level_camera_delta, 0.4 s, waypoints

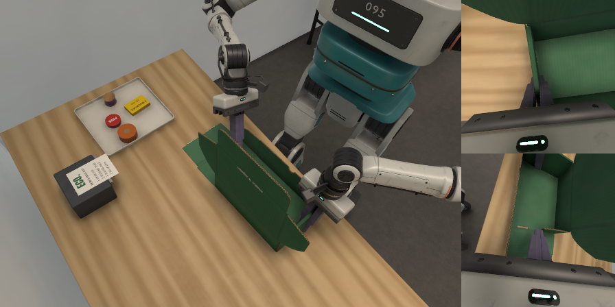R 55 875 565, 6 83 -56, -73 -34 -60, 0. L 235 928 367, -16 98 -14, -65 0 76, 9. Base. Camera 947, 3 85 53, 100 -4 0

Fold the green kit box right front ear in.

R520488602501495475500 L500500500500500500495 B500500500
